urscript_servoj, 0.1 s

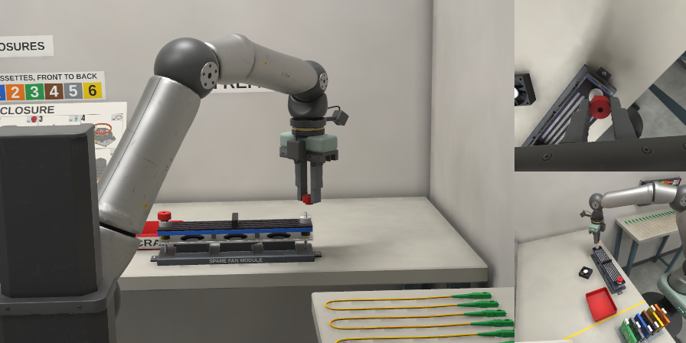R joints 54 27 20 78 -9 76 -168, 461 -368 123, 0 0 -100, -72 -69 0, 24. Torso joints 343. Camera -1164 -250 501, 98 -1 -20, -2 -100 -2
servoj([0.9494, 0.4733, 0.3436, 1.3635, -0.1614, 1.3318, -2.9388])
rq_move(199)
set_torso([0.343])

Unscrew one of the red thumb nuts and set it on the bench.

servoj([0.9665, 0.5137, 0.3159, 1.2845, -0.1592, 1.3666, -2.9087])
rq_move(223)
